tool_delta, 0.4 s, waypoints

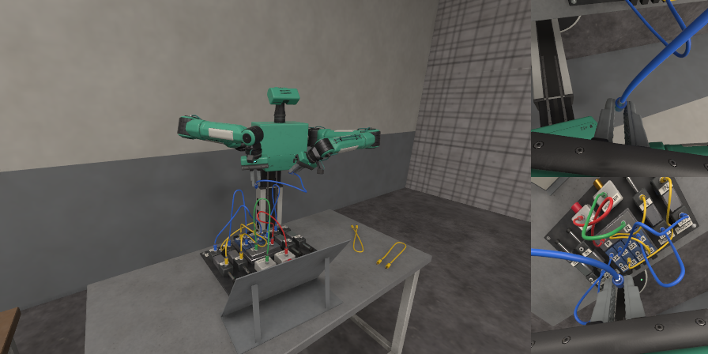R -37 333 1021, 6 99 12, -99 7 -8, 12. L 144 333 1222, -63 66 41, -77 -43 -47, 13. Base. Camera 706, 0 29 96, 100 -1 0

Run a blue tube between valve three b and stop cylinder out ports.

R496501497502501497488 L505497505500502503487 B500500500
